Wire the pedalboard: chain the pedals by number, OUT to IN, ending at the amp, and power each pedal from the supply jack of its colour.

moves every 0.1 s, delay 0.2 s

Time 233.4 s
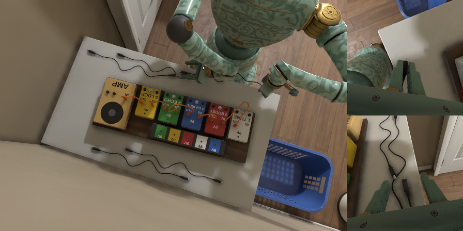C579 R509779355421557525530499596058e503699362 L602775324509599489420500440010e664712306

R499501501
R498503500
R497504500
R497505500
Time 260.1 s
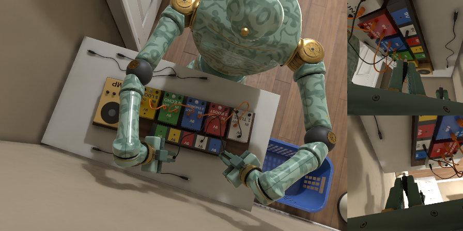C579 R495724254561579491513500599010e468706326 L540727255461581544424499435010e618710266

hold
hold
hold
hold
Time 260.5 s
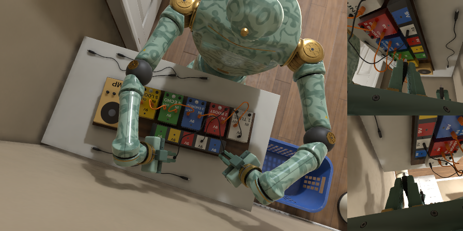C579 R495724254561579491514501599010e468706326 L540727255461581545424500435010e618710266

hold
hold
hold
hold
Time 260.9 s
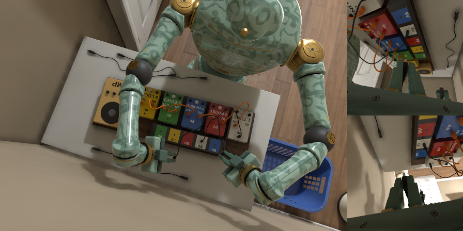C579 R495724254561579491514501599010e468706326 L540727255462581544424500435010e617710266

hold
hold
R510500515 L502500518
R520502530500500499500 L503500536
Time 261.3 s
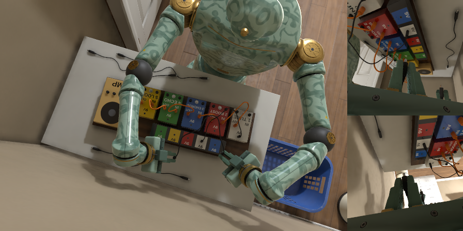C579 R495724254561579491514501599010e468706326 L540727255462581544424500435010e617710266

R523503537500500498500 L503501543
R523511537501500497500 L502509543
R522522534501499497500 L502520540
R517536526501499497500 L501534530501500500500
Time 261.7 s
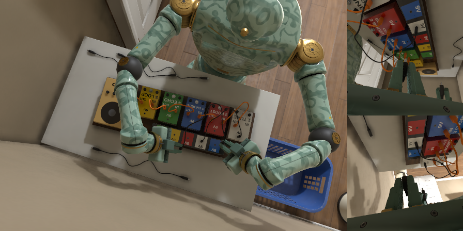C579 R503726265562578490514501599010e454716335 L541728270461581544424499435010e625713266

R510547517502500498500 L500545519
R505554508 L500553509
R501555502 L499555503501500500500
R500550500501500500500 L499551500
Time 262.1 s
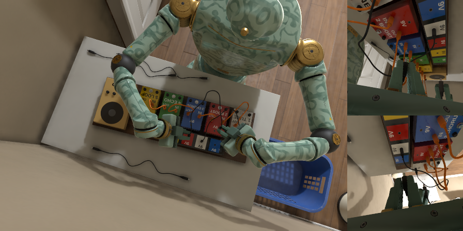C579 R510743275564576492514499599010e449731342 L541745281461581545424500435010e630726267

R500543500 L500544500
R500527501500500500500 L500526500
R500509501 L500508501
hold
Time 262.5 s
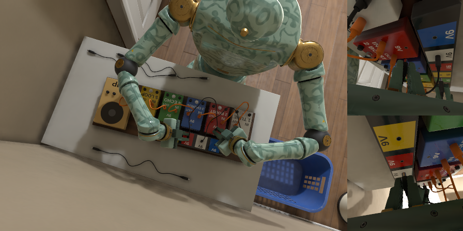C579 R510764275565576493514497599010e450742344 L541766281462580546424501435010e631738269

hold
hold
hold
hold
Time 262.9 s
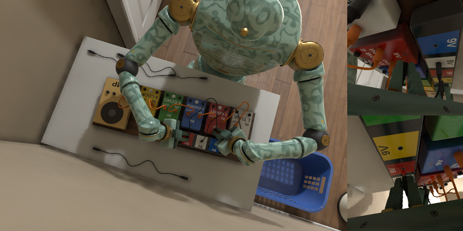C579 R510765275565576493514497599010e450742344 L541767281461580545424500435010e631738269

R500500501 L501500500
R501503501 L502502501
R501505501 L502503501
R501505501 L502503501
R501504501 L501504501
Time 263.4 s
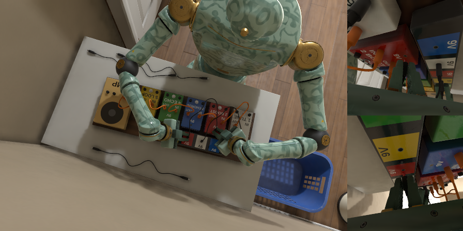C579 R510767275565576493514497599010e451743345 L542768281461580545424500435010e632738270

R500505501 L500505501
R500505501 L500505501
R500505501 L500506501
R500508500 L500508501
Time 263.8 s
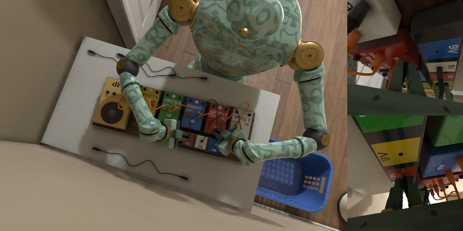C579 R510768275565576493514498599010e451744345 L542769282461580545424500435010e632739270

R500510501 L500510501
R499511501 L499511500
R499510501 L499512501
R499510501 L499512501
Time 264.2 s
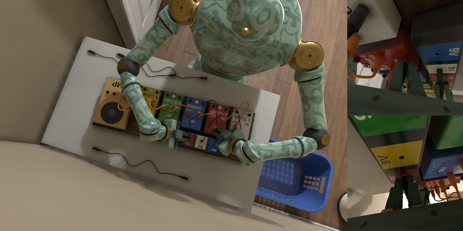C579 R511770275565575492514498599010e451746346 L542770282461580546424500435010e632740270

L499510501
hold
hold
R499505501 L500505500
R500501502501499502518 L500501500499500499518
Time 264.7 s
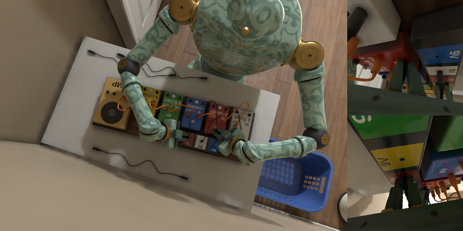C579 R511770275566575492514499599010e451746346 L542771282460580546424499435010e633741271

R500500502 L500500501
R500499501501500501500
R500498501
R499495501 L501496500
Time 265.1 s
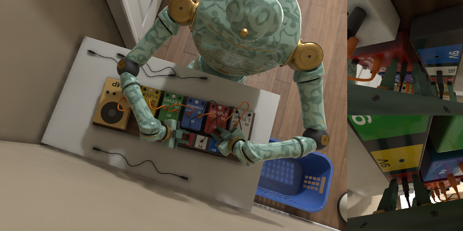C579 R510771275565576493514498599028e451745345 L542771282461580545424500435028e633741270

R494475501500500503500 L504475496499500498500
R490452502500500506500 L506451493497500497500
R490441503501500508500 L507440494495500497500
R492442502502499509500 L505440496495500496500
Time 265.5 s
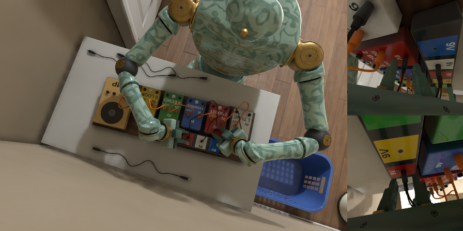C579 R508760275561579493514498599028e449737344 L543760280463582543424500435028e632733268

R491445500502499511500 L503443493494501494500
R486450500501499512530 L500449489492501492530
R476460499501499513500 L497459482489500490500
R464471497501499514500 L494471473486501487500
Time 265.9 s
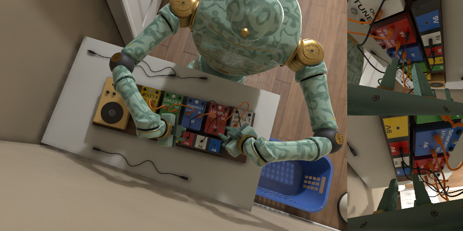C579 R503735276548587495513498599030e450715339 L545735276470589535424500435043e627712266

R453482495501499514500 L491482462483501485500
R445490494501499515500 L488489455480501483500
R442494493501499516500 L487493453478501483500
R441495493501499516500 L487494452478502483500
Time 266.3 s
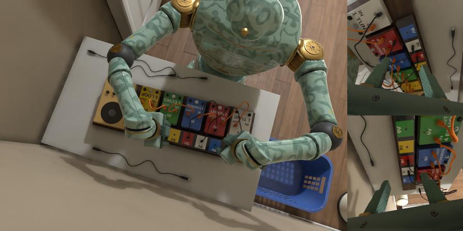C579 R483726274529596498512498599058e452702340 L541726260491599512423501436058e612695269

R441495493500499516500 L488494451478501483500
R440495493500499517500e509487495 L487494451477501482500
R440495493500499517500 L486494451477502482500
R444495493500499516500 L488496455479502484500
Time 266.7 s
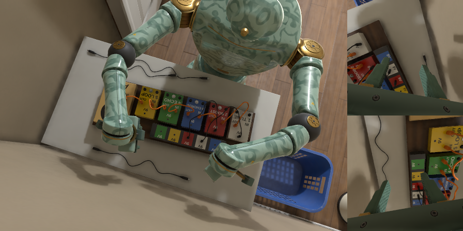C579 R457723272506600500511499599058e455696339 L535723238517596479422500438058e589690277

R465498496500499510500 L494499473486501490500
L498501491
R500500500500500502500
hold
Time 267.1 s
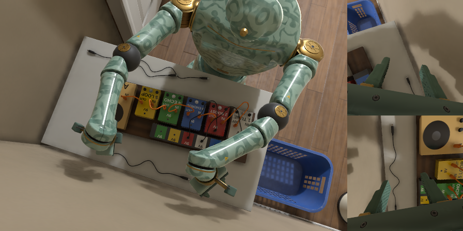C579 R441722270492600501510500600058e459695336 L531721226530587461421500439058e574693284

hold
hold
hold
B500496500
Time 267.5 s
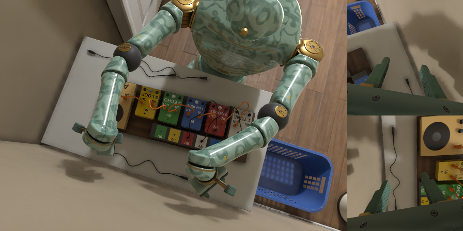C579 R441722270491600501510500600058e459695335 L531721226530587460421500439058e574694284

B501484502
L499499501 B503469504
B504457504
B504453504
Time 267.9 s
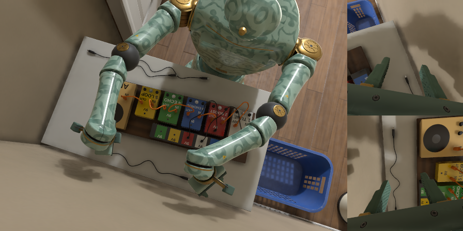C579 R437721272490600501509500600058e453695337 L527721228530587460421499439058e569694286

B504456505
B503465504
B501480502
hold
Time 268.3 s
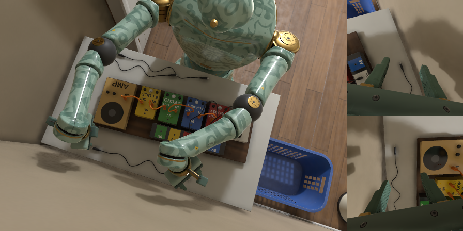C579 R419722276491600501508500600058e436695342 L510721234531587461422500438058e552694292

hold
hold
hold
hold
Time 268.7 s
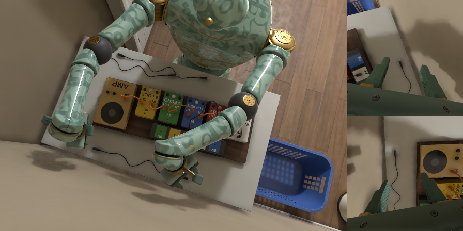C579 R419722276490600501508500600058e435695342 L510721234531587461422500438058e551694292

hold
hold
hold
hold
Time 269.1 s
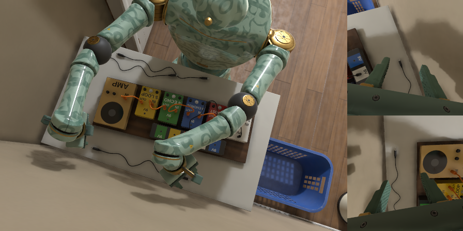C579 R418722277491600501508500600058e435695342 L509721234531587461422500438058e551694292

R500511499500500503500 L500523498495500496500
R499524496500500507500 L500547496490500492500
R498530494500500508500 L499558494488500490500
R499528495500500508500 L499557495488499490500
R499526497500500507500 L499555497488499490500
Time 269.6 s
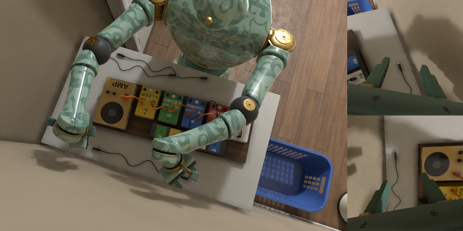C579 R418729275484599501508500600058e432701342 L509735233537580452422500438058e553703288

R499526496500500507500 L499554497489500491500
R499522496500500506500 L499553496491500492500
R500517497500500505500 L500550497492500494500
R500510499500500503500 L500546499495500497500
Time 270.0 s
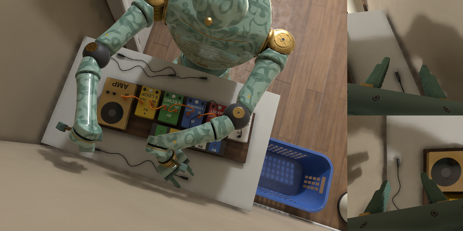C579 R417741273473596502508500600058e430708342 L508760231548564440422500438058e548719289

R500505500500500502500 L500540500498500498500
L500524500499501499500
R501500501
R501499501 L500500501
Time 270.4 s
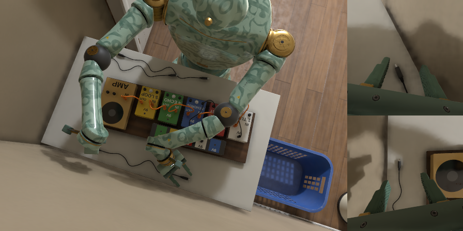C579 R417745272469595502508500600058e430710342 L508779230552557436422501438058e544730294

L500499501
hold
hold
hold
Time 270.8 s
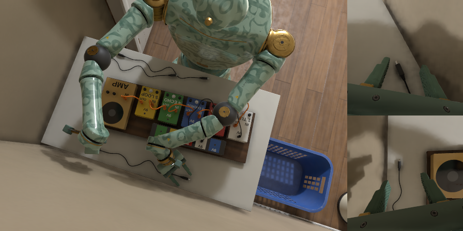C579 R417745272469595502508500600058e430710342 L508779230551557436421500438058e545730293

L501500501500500500480
L502502500
L503503500
L504503500
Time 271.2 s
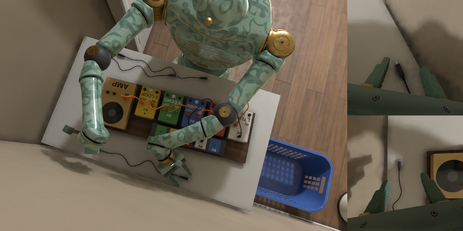C579 R417745272469595502508500600058e430710342 L508780230551557436421500438039e545730293

L504504500
L504504500
L503504500
L501504500
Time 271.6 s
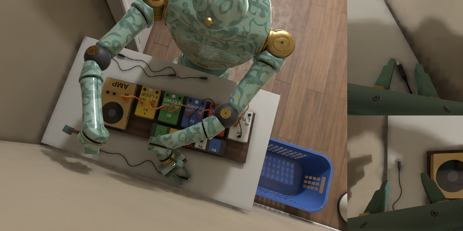C579 R417745272469595502508500600058e430710342 L510782230551557436421500438038e547731292

L500505501
L500505501
L501505500
L501505500
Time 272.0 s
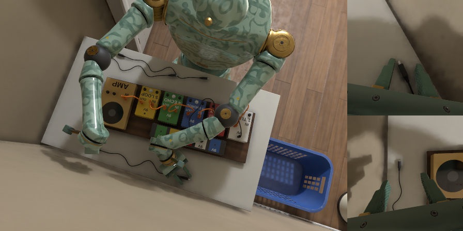C579 R417745272469595502508500600058e430710342 L510784230551557436421500438038e546733293

L500505501
L500499501
hold
hold
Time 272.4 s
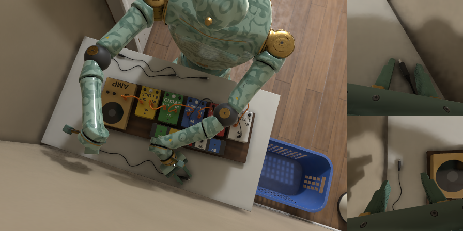C579 R417745273469595502508501600058e430710342 L510785230551557435421500438038e546733293

hold
hold
hold
L500499500500500500462
hold
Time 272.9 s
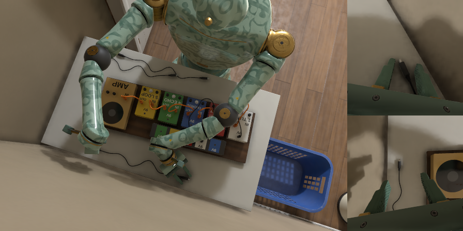C579 R417745272469595502508500600058e430710342 L510785230551557436421500438038e546733293

hold
hold
hold
R498505499500500504500 L500497501504499504500
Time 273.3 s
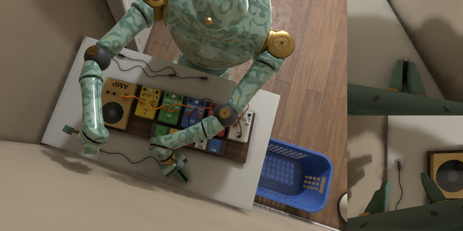C579 R417745272469595502508500600058e430710342 L510785230551557436421500438010e546733293

R495512497500500509500 L498492503510500509500
R493516496501500512500 L497488504514500512500
R493516495501500513500 L496488504515500512500
R493517495500500513500 L496489504515500512500
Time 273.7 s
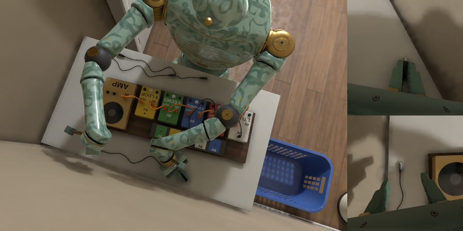C579 R415749272461592503508500600058e431712341 L510783230546568442422500438010e550729289

R492518496500500514500 L496489504515500512500
R492518496500500514500 L496491504515500512500
R492520495501500514500 L497493504515500513500
R492521495501500515500 L497494504514501513500
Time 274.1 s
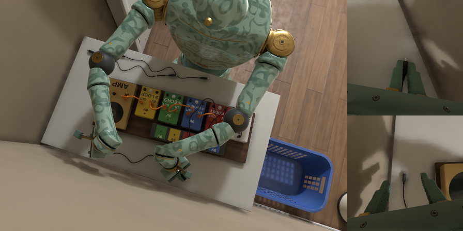C579 R412757269443582504508500600058e433718338 L508779232532586460422500438010e555725286

R492522494500500515500 L497495504514501512500
R493523495500500513500 L497497504512500510500
R494525497500500511500 L498497503510500508500
R496526498500500507500 L499498502506500505500
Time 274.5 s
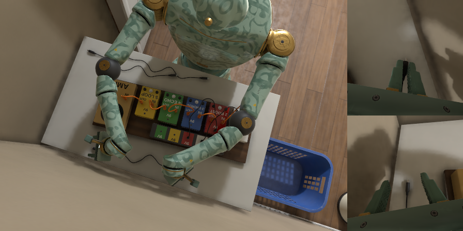C579 R408766267426567505508501600058e439725335 L506776234515597481421500438010e559724284

R499528499500500504500 L499499502503500502500
R500519500 L500499501501500501500
R500507501 L500499501
hold
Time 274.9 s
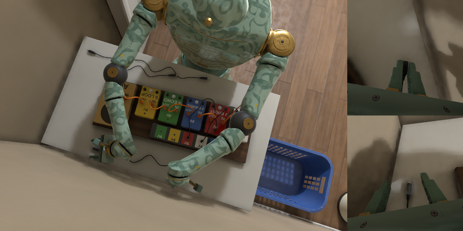C579 R406778266420560506508500600058e443732333 L506776234509599489421500438010e559723283

hold
R500500500500500500470
R500501500
R500503501
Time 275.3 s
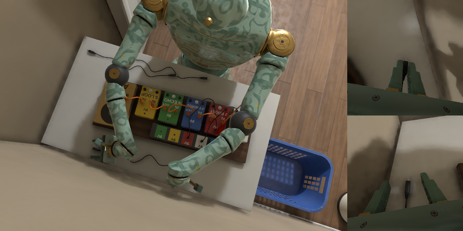C579 R406779266420560506508501600056e443732333 L506776234508599489422500438010e559723283

R500504500
R500505500
R500505500
R499504500
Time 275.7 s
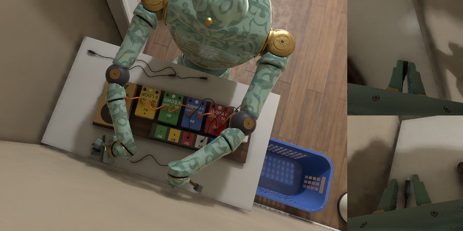C579 R406781266420560506508501600028e444733333 L506776234509599489422500438010e559723283

R500504501
R501505501
R500506501
R500505500
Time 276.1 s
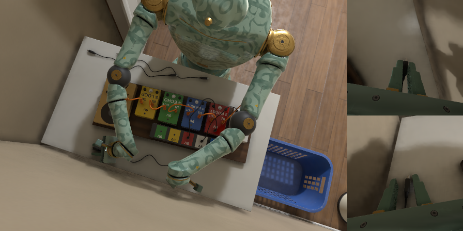C579 R406783266420560506508501600028e445734333 L506776234509599489422500438010e559723283

R500505500
R500506500
R500500500
hold
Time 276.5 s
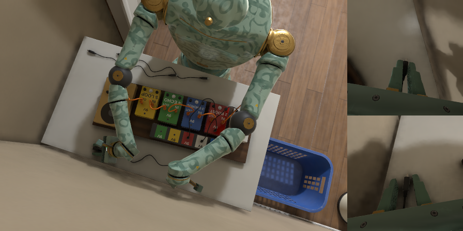C579 R406785266420559506508501600028e446735333 L506776234508599489422499438010e559723283

hold
hold
hold
hold
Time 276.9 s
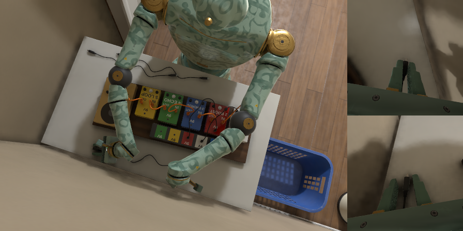C579 R406785266420560506508500600028e445735333 L506776234509599489422500438010e559724283

R500500500500500500472
hold
hold
hold
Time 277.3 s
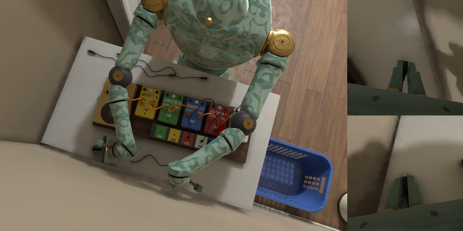C579 R406785266420559506508500600010e446735333 L506776234509599489422500438010e559723283

R505491502499500495500 L502492503502499501500
R517469505499500484500 L508474508506497505500
R527449509498499475500 L513458513509495508500
R532442511498499472500 L515453515510494509500
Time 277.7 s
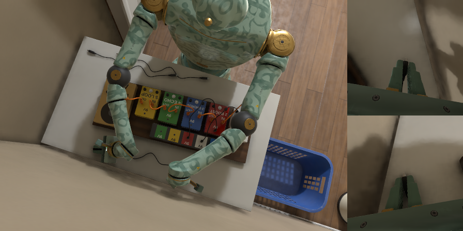C579 R409780266427568505508500600010e441731335 L507771236506600493423500436010e563722282

R534445509499499472500e486465507 L515456513511494510500
R538451506500499471500 L515461509511493510500
R543455504500499471500 L516464506511492510500
R547461502500499471500 L516468503510492510500
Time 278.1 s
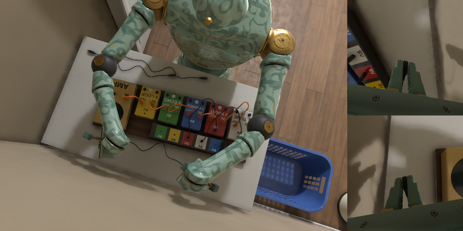C579 R424757269461592502506501600010e433717339 L513753241491599508430499429010e575714278

R551465500500499470500 L516471499510491511500
R553467499499499470500 L516473497509491511500
R553467499499499470500 L516474497509491512500
R554468499499499470500 L516474497508490512500
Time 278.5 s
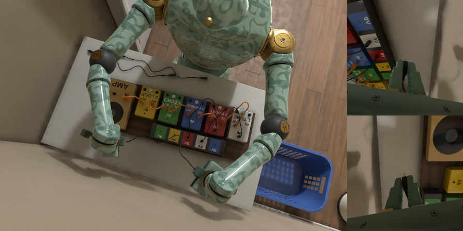C579 R446742269504600499506501600010e436708338 L520740240474594520440500420010e584710276

R555467498499499470500 L516474497508490512500
R554467499500499470500 L516474497507490512500
R545472500500499474500 L514478498506492510500
R524485500500500486500 L508488499503496506500
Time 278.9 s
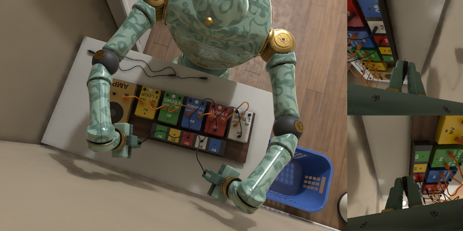C579 R469728267546589497505500600010e439706335 L527729238454585525453500412010e595709276

hold
L499500501
hold
R501498501
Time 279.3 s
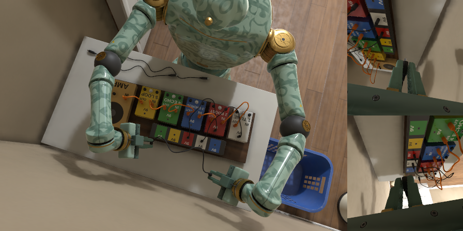C579 R475725266557582497505500600010e440707335 L529726238448582525456500410010e598709276

hold
B498500501
B489498505
B474495511
